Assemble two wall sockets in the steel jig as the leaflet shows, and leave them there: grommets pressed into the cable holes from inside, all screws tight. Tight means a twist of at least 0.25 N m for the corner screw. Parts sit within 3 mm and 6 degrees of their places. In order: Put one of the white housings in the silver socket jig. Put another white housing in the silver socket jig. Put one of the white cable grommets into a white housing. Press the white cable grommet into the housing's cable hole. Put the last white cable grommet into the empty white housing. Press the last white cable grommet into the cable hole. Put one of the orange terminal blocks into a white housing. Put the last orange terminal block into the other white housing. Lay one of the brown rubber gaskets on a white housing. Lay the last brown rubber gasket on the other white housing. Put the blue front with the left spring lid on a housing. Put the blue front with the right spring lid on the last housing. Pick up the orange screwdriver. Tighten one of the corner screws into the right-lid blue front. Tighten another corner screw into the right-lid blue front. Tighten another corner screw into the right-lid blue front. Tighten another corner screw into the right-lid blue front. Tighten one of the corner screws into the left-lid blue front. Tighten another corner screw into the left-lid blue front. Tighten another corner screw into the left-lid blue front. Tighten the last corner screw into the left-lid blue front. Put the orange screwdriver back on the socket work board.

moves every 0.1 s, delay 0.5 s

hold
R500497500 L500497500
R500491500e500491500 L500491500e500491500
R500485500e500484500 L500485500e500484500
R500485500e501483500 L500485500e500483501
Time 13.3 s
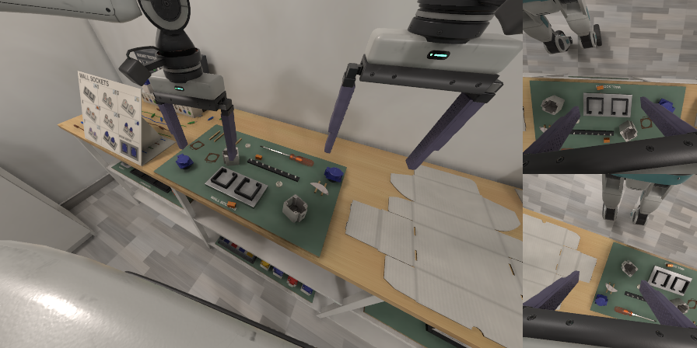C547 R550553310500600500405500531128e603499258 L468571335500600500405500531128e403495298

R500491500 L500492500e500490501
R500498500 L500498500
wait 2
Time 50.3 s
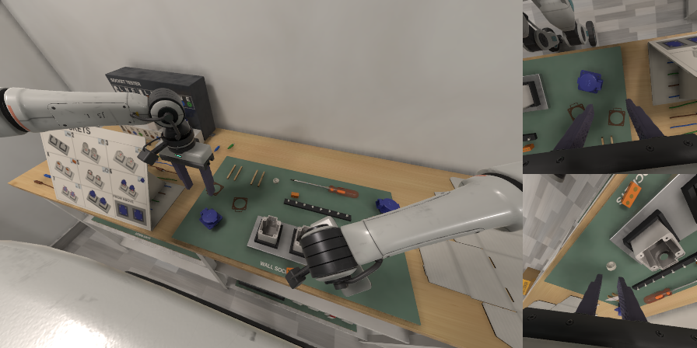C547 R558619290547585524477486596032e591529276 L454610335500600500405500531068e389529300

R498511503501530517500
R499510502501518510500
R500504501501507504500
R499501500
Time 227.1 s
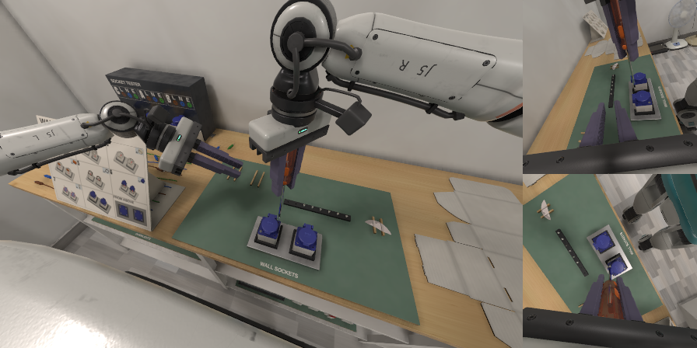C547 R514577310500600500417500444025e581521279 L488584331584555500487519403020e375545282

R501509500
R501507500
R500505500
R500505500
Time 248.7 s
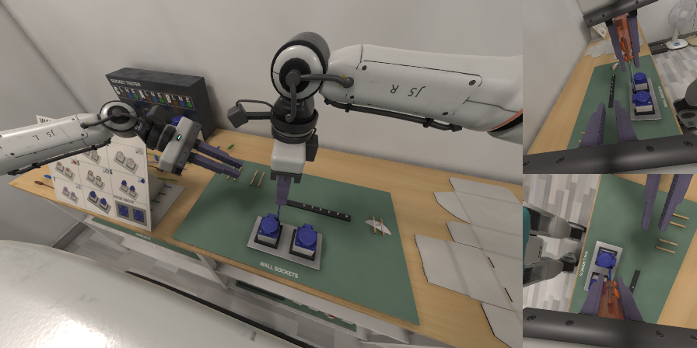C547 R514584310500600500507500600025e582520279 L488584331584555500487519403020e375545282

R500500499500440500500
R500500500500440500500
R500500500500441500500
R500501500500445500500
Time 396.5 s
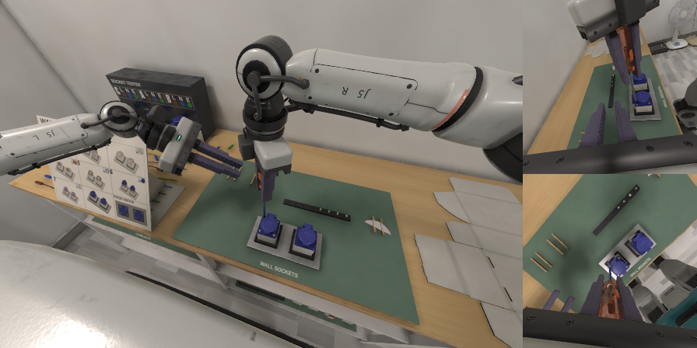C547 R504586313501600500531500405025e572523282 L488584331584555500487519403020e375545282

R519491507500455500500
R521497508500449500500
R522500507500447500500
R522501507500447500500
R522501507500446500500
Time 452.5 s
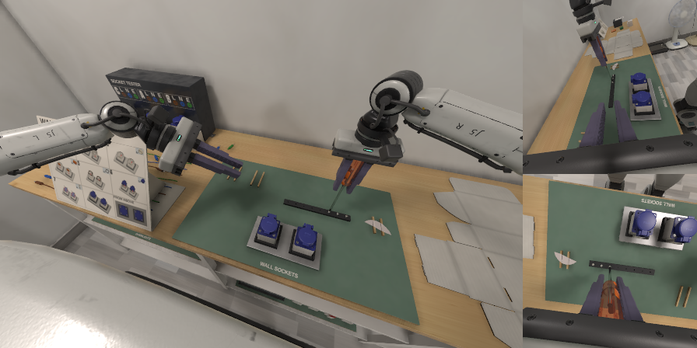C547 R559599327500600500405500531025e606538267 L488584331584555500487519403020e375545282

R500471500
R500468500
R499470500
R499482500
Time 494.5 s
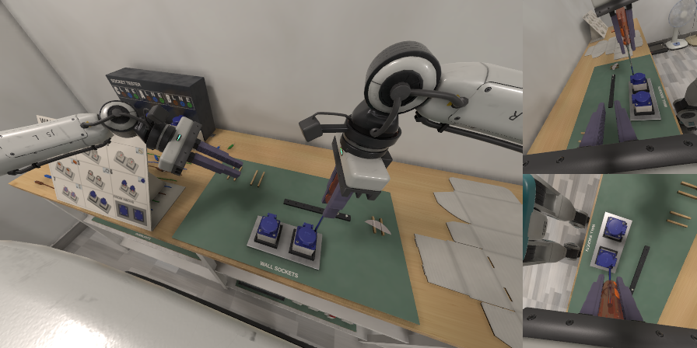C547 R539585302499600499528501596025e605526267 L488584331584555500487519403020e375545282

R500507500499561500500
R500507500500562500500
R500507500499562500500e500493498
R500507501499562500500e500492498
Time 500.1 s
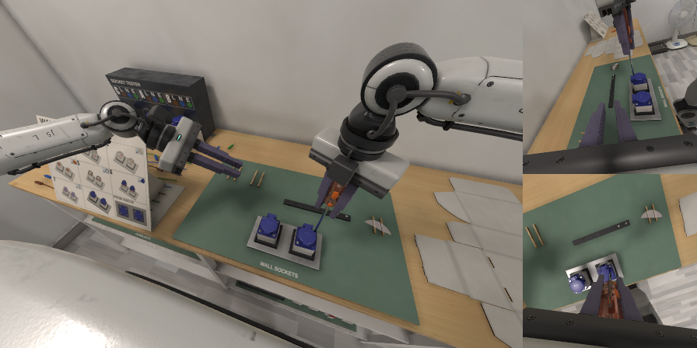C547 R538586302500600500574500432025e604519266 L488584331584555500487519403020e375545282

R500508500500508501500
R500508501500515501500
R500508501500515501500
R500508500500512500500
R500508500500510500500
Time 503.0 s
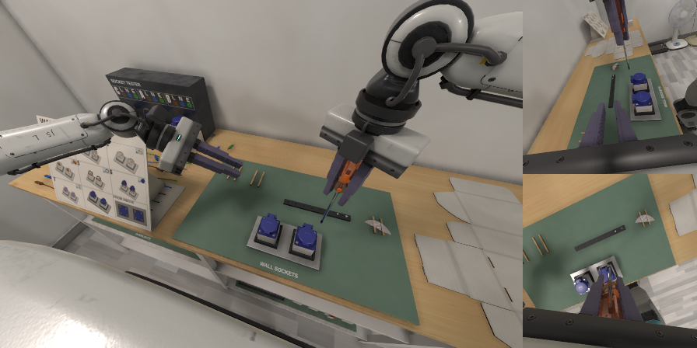C547 R542577305499600500572500430025e605517265 L488584331584555500487519403020e375545282

R512501511501446500500
R513501510501446500500
R513500510500446500500
R512500510500446500500
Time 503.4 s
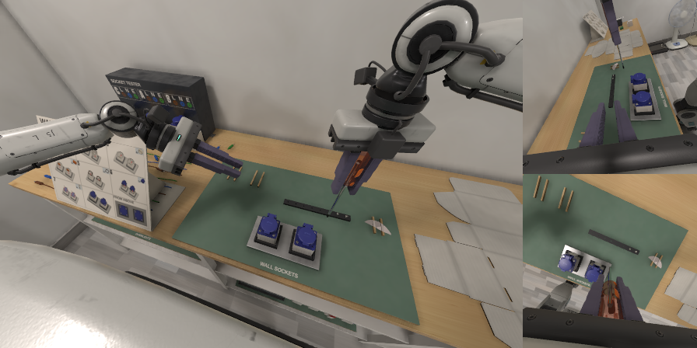C547 R547577309500600500600501505025e607521265 L488584331584555500487519403020e375545282

R512501511501445499500
R513500511501445500500
R513500510500446500500
R512501510500446500500
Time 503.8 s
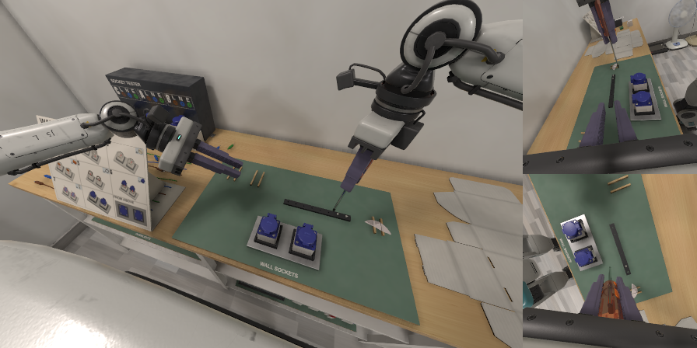C547 R553577314500600500565501576025e608523264 L488584331584555500487519403020e375545282

R512501510500445499500
R512500510501445499500
R512501510501448500500
R509507508500461500500
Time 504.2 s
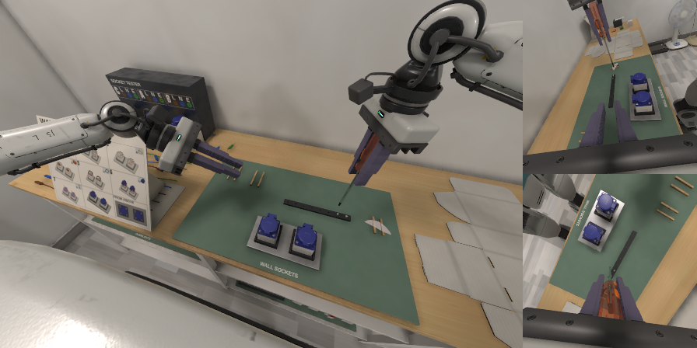C547 R559577319500600500488500599025e608526264 L488584331584555500487519403020e375545282

R505513505500476499500
R502510502500489499500
hold
hold
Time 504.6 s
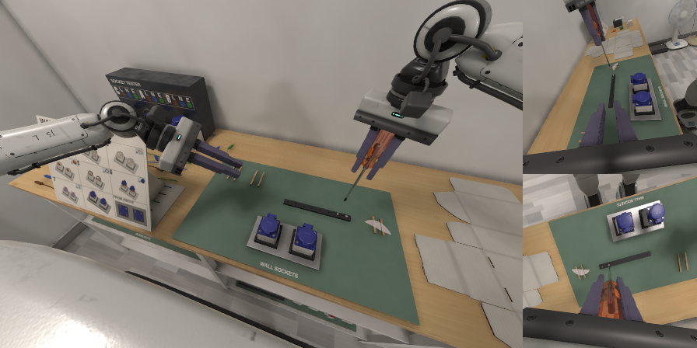C547 R564578323500600500419500559025e608528265 L488584331584555500487519403020e375545282

hold
R500513499500499501500
R500527499
R500532499
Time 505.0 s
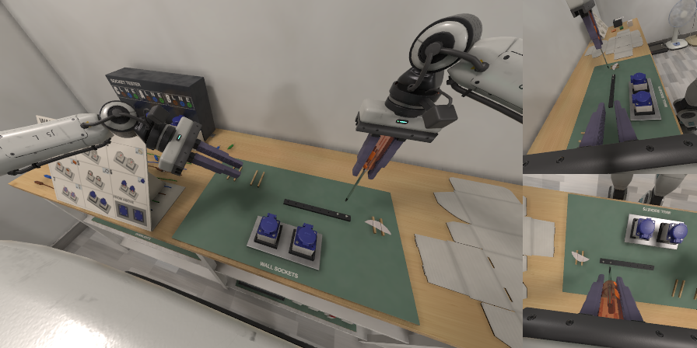C547 R566582325501600500405501531025e608530265 L488584331584555500487519403020e375545282

R500528499
R500519499e502506499
R500511500e501501499
R500505500
R500503500
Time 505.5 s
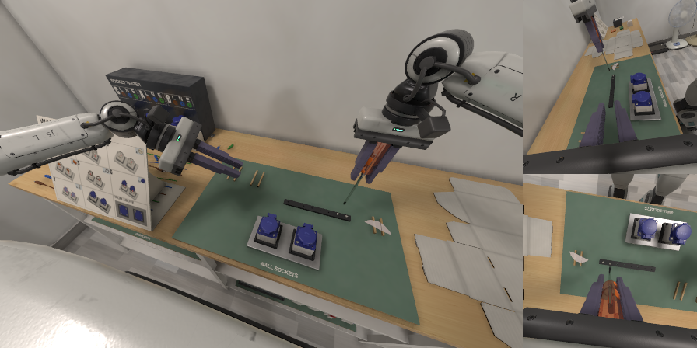C547 R566588325500600500405500531025e609533264 L488584331584555500487519403020e375545282

hold
hold
hold
R500501500
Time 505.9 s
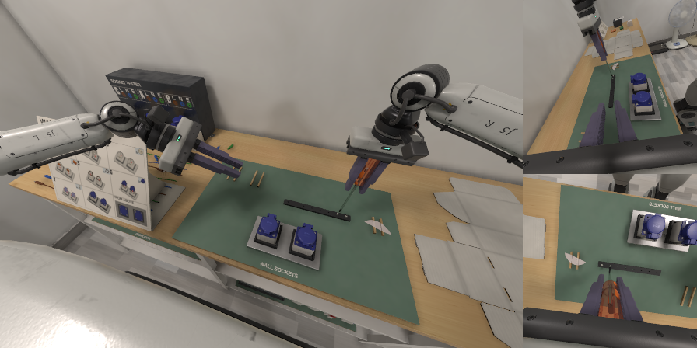C547 R566597324500600500405500531025e610536264 L488584331584555500487519403020e375545282

R500502500
R500503500
R500503500
R500503500
R500503499
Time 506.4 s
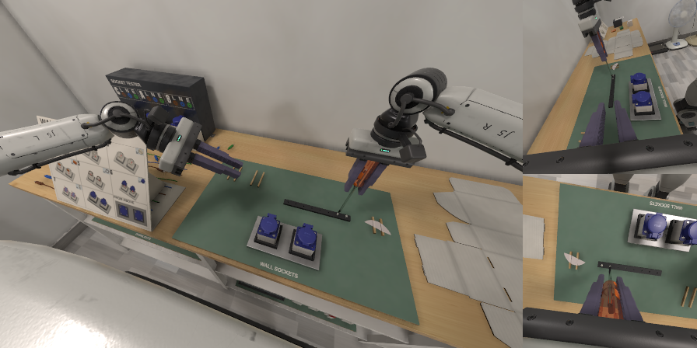C547 R566598324500600500405500531025e610537263 L488584331584555500487519403020e375545282

hold
hold
R500499500
R500497500
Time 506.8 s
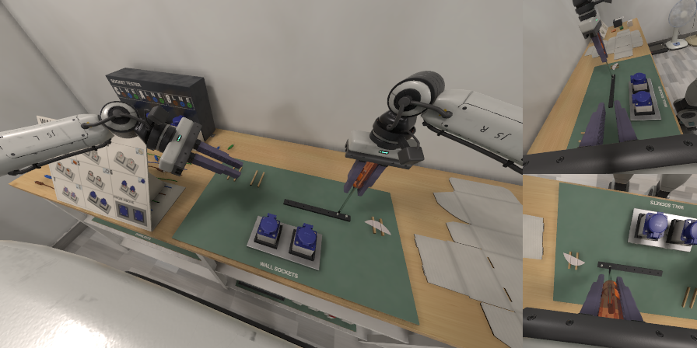C547 R566599324500600500405500531025e610537263 L488584331584555500487519403020e375545282

R500495500
R499494500
R499493500
R500491500
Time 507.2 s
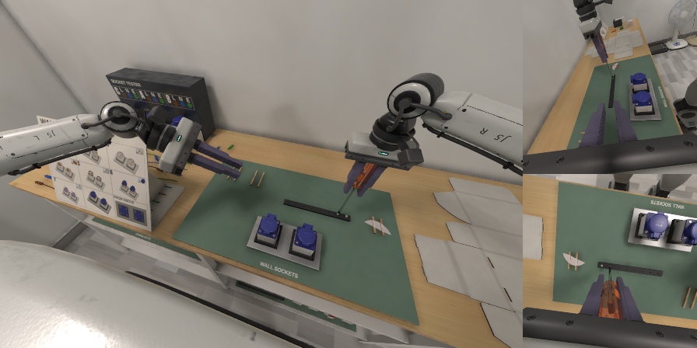C547 R566599324500600500405500531025e610538263 L488584331584555500487519403020e375545282

R501482500
R500471500
R499467500
R500470500
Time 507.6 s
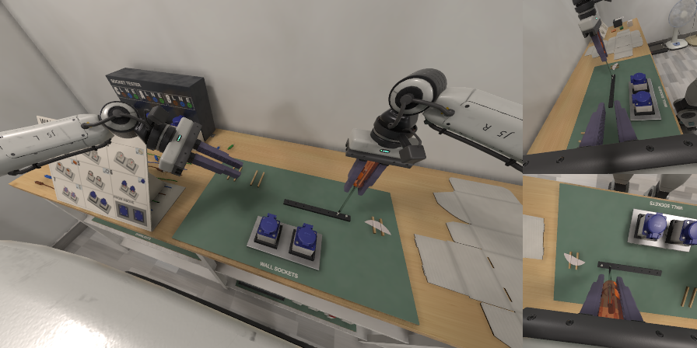C547 R566598324500600500405500531025e610537263 L488584331584555500487519403020e375545282

R500482500
hold
hold
hold
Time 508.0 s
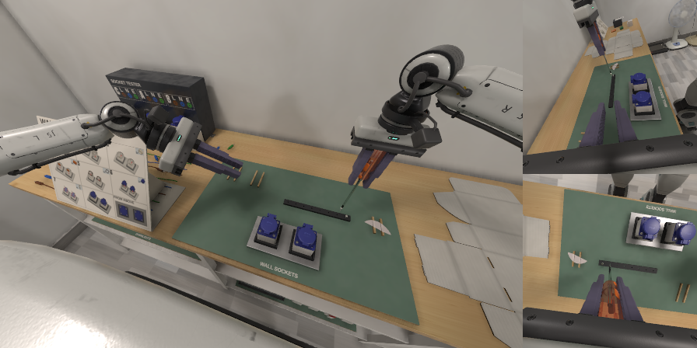C547 R566588324500600500405500531025e610533264 L488584331584555500487519403020e375545282

hold
R492490492500493500500
R482481481500484500500e501486497
R471482469500474500500e501482496
R463489460500466500500e499487498
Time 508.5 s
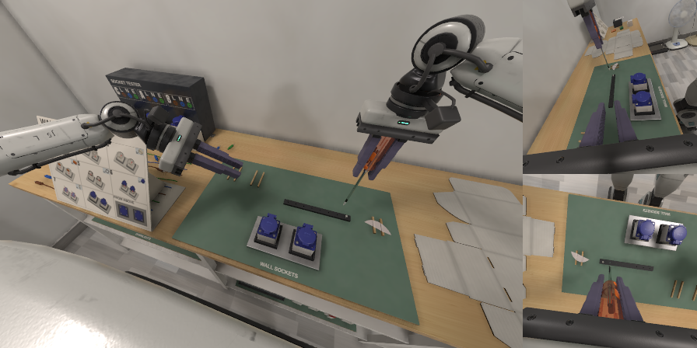C547 R566582324500600500405500531025e609529264 L488584331584555500487519403020e375545282

R459493457499462500500
R458493457499462500500
R461494460499465500500
R467496465499470501500
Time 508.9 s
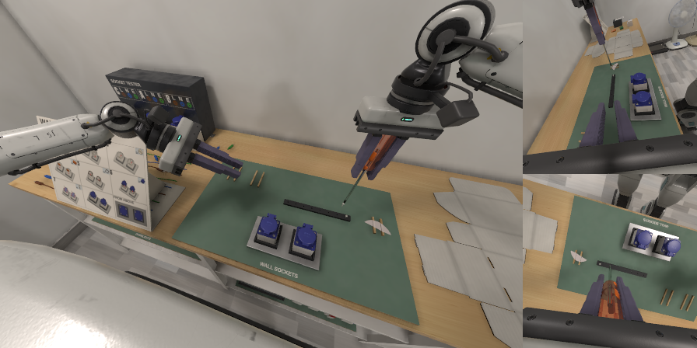C547 R561577319500600501401500515025e609527264 L488584331584555500487519403020e375545282

R479506478499481501500
R491514491499492501500
R497511498
R499504500
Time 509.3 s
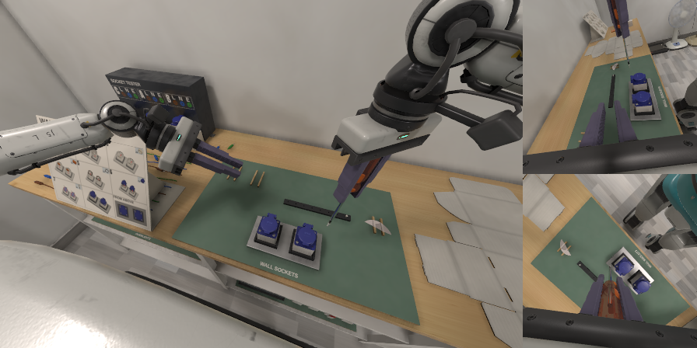C547 R543573300501600501408501460025e608522264 L488584331584555500487519403020e375545282

hold
hold
R501505500
R501510499
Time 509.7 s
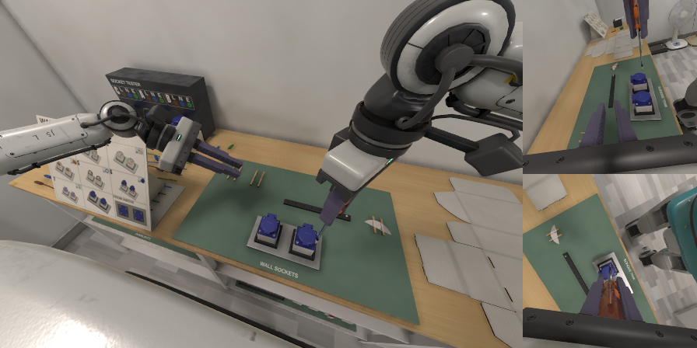C547 R535576292500600500421500439025e605524267 L488584331584555500487519403020e375545282

R500510499
R499509500
R500507501
R500505500
R500504500
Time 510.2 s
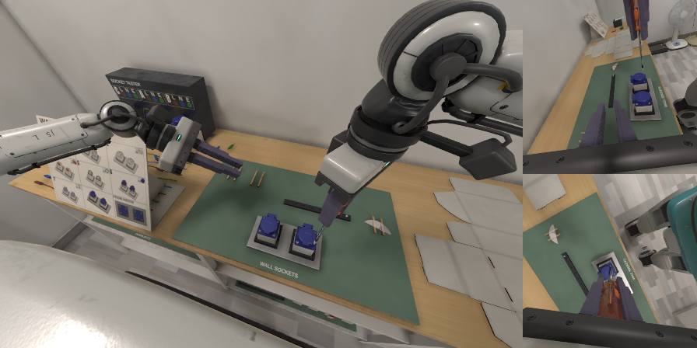C547 R535578293500600500420500439025e605525267 L488584331584555500487519403020e375545282

R500505500
R500504500
R500503500
hold
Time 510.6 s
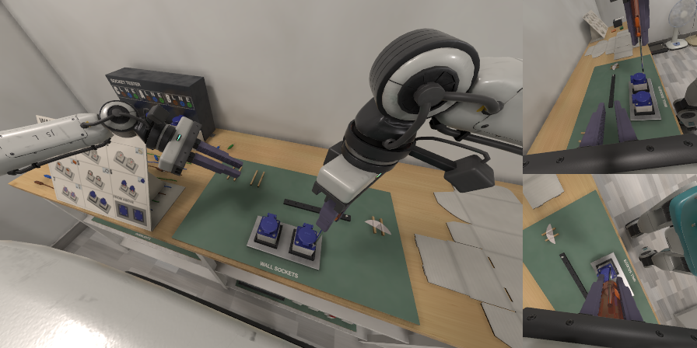C547 R535582292500600500420500439025e605527267 L488584331584555500487519403020e375545282

hold
R500505500
R500507500500504500500
R500506500500525500500e501497499
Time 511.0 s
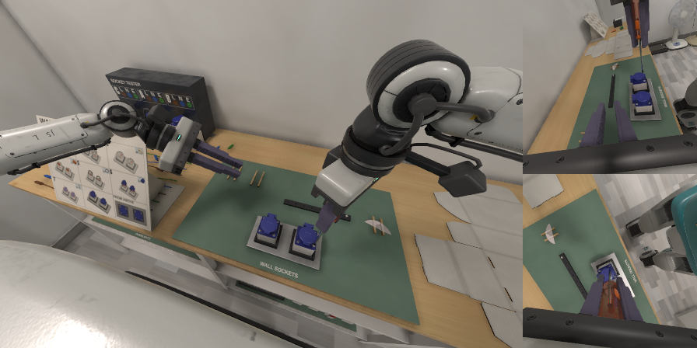C547 R535583292500600500420500439025e605528267 L488584331584555500487519403020e375545282

R501506500500547500500e502495498
R501506500500558501500e503496497
R501506499500560501500e505497496
R501506499500560501500e503496497
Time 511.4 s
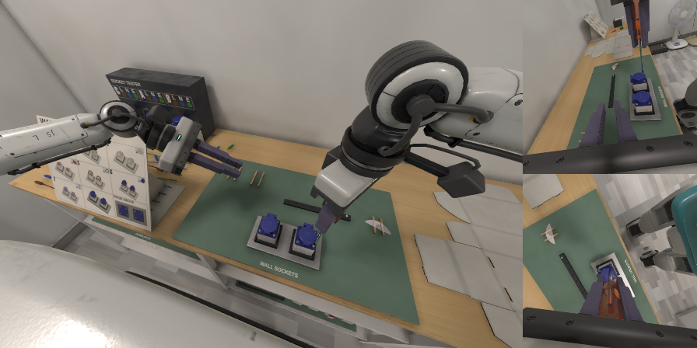C547 R535584292500600500420500439025e605528267 L488584331584555500487519403020e375545282

R501506499500560501500e502495497
R501506499500560501500
R501506500499561501500
R500507500499561501500
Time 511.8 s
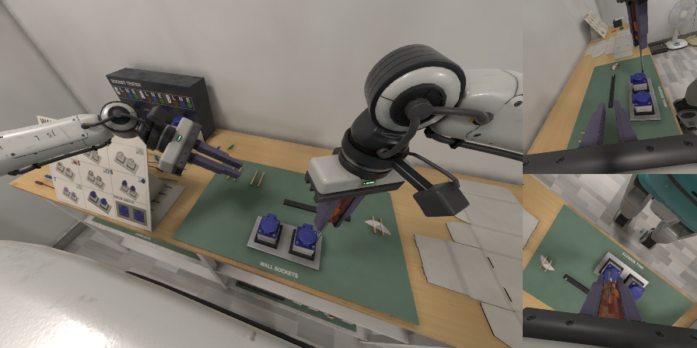C547 R535584293500600501400500493025e606526267 L488584331584555500487519403020e375545282

R500507500499561501500
R500506500500560501500e500492498
R500506500500560501500e501491497
R500506500500561501500e501493497
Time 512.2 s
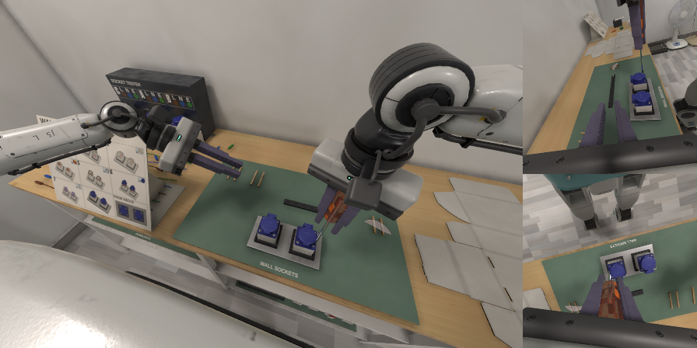C547 R536584292500600502432499573025e606523266 L488584331584555500487519403020e375545282

R500506500499561501500e500494498
R500506500499560501500e500493498
R500506500500560501500
R500506500500560501500
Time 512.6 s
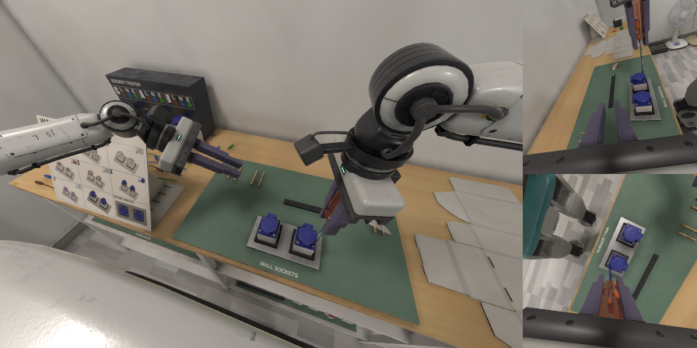C547 R536584292500600501516499599025e606520265 L488584331584555500487519403020e375545282

R500507501500561501500
R500507501500561501500
R500507501500561501500e498490497
R500507501500561501500e497488497
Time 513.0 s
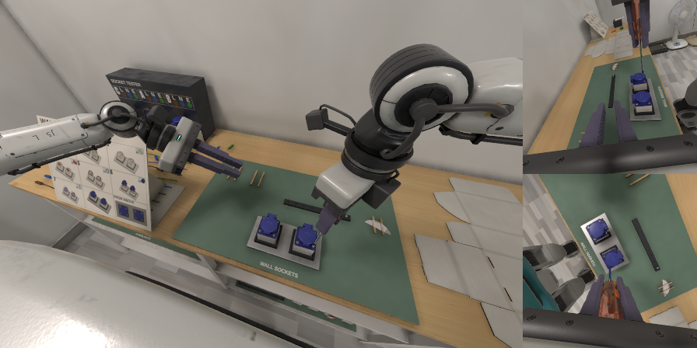C547 R536584292499600501587500549025e606516264 L488584331584555500487519403020e375545282

R500507501500557501500e498490497
R501507501500536501500
R501507501500514501500
hold
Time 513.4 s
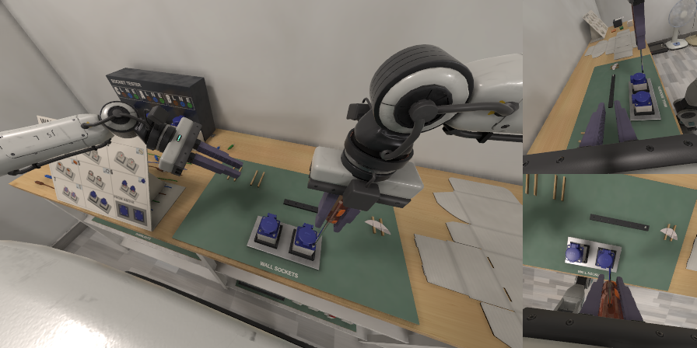C547 R536584292499600501593501463025e606512263 L488584331584555500487519403020e375545282

hold
R500503501499501500500
R500500502499497500500
R500499501499476500500
